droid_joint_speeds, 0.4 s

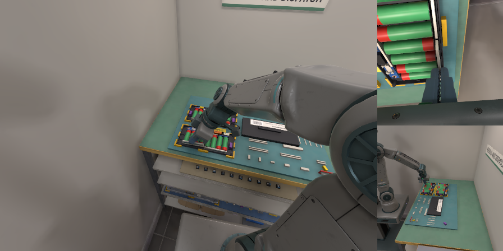R joints -26 -1 -5 128 34 48 94, 374 218 55, 1 44 -90, -100 8 2, 2. Torso joints 302. Base. Camera 3 165 515, 69 13 -72, 18 -98 0

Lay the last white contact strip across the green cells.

[0.01, 0.02, -0.02, 0.05, 0.14, -0.04, -0.15, 1.00, 0.000, 0.000, 0.000, 0.000]
